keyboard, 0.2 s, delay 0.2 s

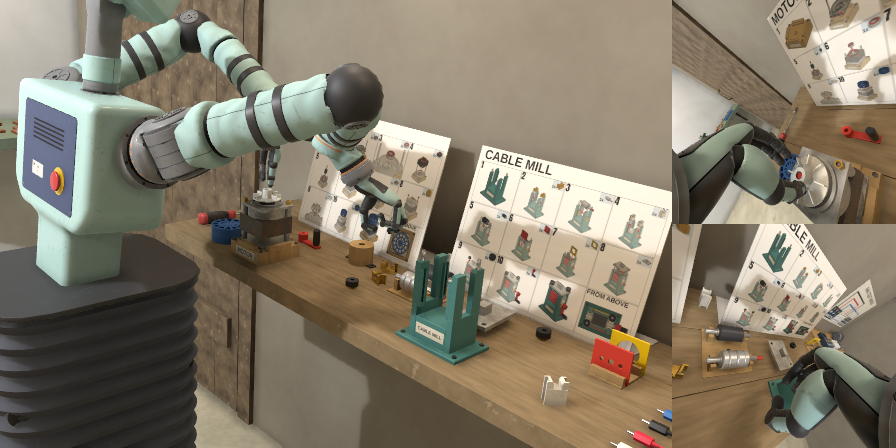R 113 460 1340, 0 100 0, 98 1 -21, 9, tips 14 24 91, 14 55 92, 5 36 62. L -123 434 1599, -4 100 1, 24 2 -97, 32, tips 13 -17 105, 18 -62 105, 3 -62 105. Base. Camera 612, 2 32 95, 100 -6 0

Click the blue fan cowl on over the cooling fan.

L> a2 r8 w1 e1 z16 thumb 0 10 0 index 0 -10 0 middle 0 -10 0
